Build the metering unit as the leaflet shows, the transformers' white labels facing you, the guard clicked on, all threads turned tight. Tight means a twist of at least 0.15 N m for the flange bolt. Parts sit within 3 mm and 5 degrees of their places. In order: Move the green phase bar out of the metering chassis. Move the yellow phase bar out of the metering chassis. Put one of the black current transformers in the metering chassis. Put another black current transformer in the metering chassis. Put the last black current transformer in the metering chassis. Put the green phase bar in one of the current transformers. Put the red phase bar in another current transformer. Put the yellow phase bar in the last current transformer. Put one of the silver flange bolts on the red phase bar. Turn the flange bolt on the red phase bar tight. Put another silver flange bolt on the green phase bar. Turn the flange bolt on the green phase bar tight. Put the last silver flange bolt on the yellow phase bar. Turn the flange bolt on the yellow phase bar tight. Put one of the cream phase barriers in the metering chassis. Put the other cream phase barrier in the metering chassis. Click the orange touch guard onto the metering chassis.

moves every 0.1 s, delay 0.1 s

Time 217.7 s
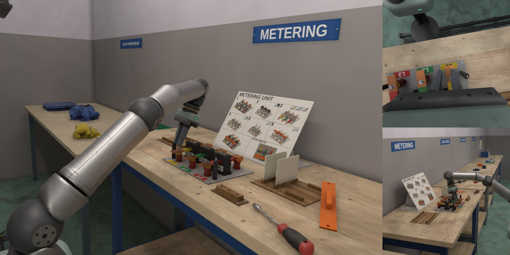C512 R490573534474594478433499574020e466535467

R504500501505448496500e493495500
R504500502506449497500
R504500503507448498500
R503500504508448499500
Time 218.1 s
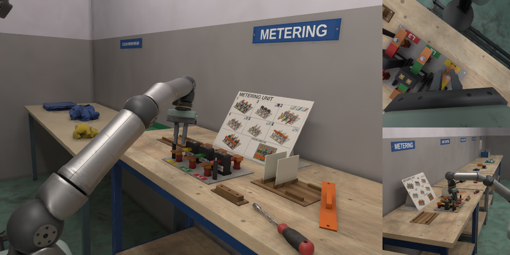C512 R492573535498597476400499504020e464530465

R503500504507448501500
R502501505506449503500
R501500506506449504500e509492480
R500500505506448505500e513496481
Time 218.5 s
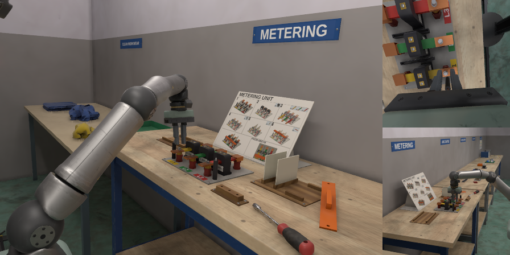C512 R493574537509599487420499440020e464525458

R500501504504449506500e514501484
R499502503503450506500
R499503502502456506500
R499503501501463505500
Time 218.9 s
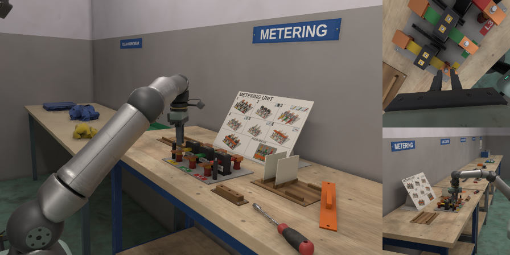C512 R493574539505600499485500401020e470525452

R499505501500474504500
R499507500500484502500
R500510500500493501500
R500510499
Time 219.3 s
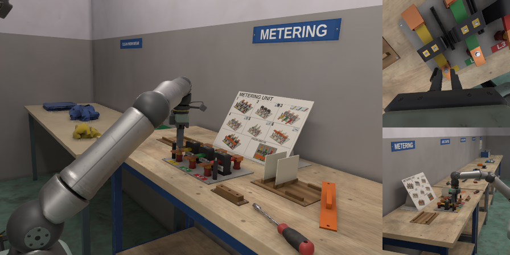C512 R492577539500600500520500402020e474528450

R500506500500500500500
R500502500
hold
hold
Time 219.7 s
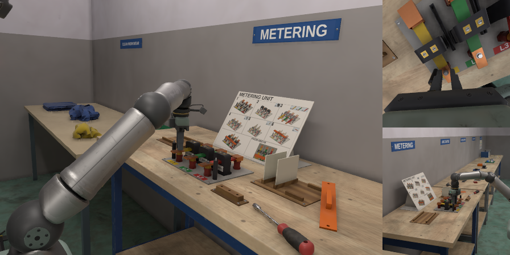C512 R492579539500600500520500402020e475528450

R500499500500500500481
R500499500499502500500
R500499500499516500500
R500500499500531500500
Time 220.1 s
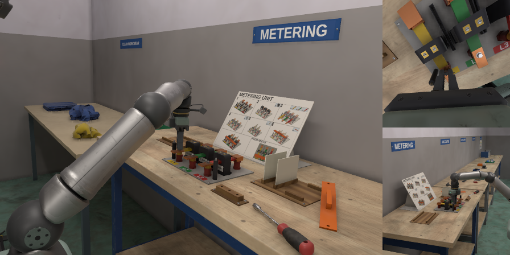C512 R492579539500600500510500401009e474528451

R500500499500544500500e494495500
R500500499500552500500
R500500499500555500500
R500500499499556500500
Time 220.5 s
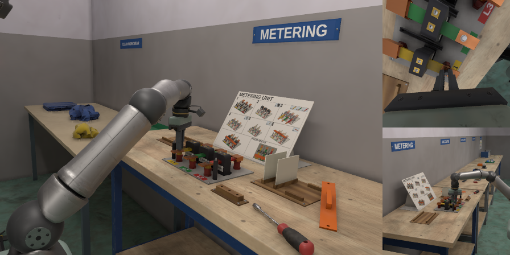C512 R492579539500600500441500420009e470525451

R500500500499556500500
R500500500500556500500e492495502
R500500500500555500500
R500500500500555500500
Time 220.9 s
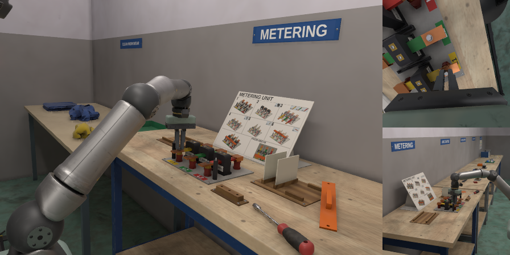C512 R492579539500600500400500492009e466522452

R500500500500556500500
R500500500500556500500
R500500500500555500500
R500500500500555500500
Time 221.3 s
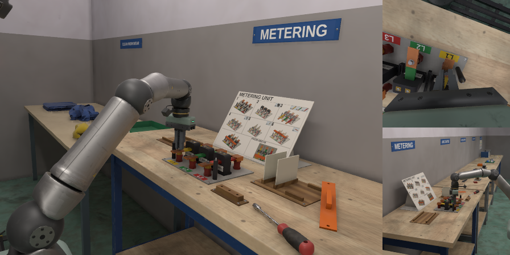C512 R492579539500600500421500562009e462520454

R500500500500556500500e493497502
R500500500500556500500
R500500500500555500500
R500500500500555500500
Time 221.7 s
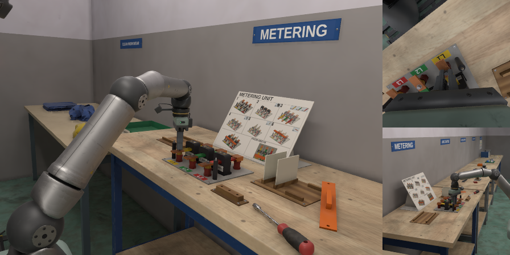C512 R492579539500600500505500600009e457518456

R500499499500556500500
R500499499500556500500
R500499499500555500500
R500499499500555500500
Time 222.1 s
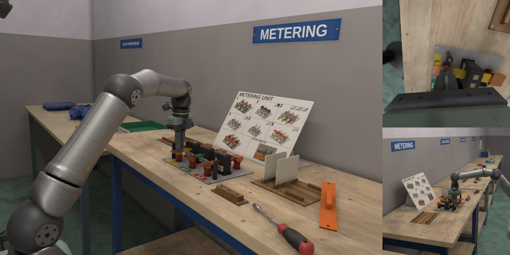C512 R492579539500600500578500562009e453517458

R500500499500555500500e494499503
R500500499500554500500
R500499499500548500500
R500499499499538500500
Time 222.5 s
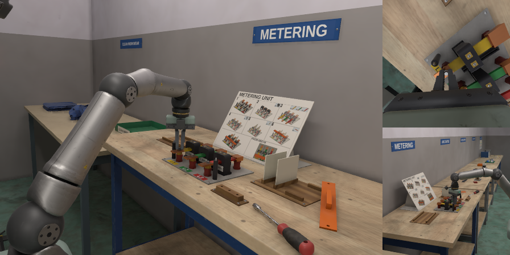C512 R492579539500600500600500496009e450517459

R500499499500522500500
R500499499500507500510
R500499499499501500508
hold
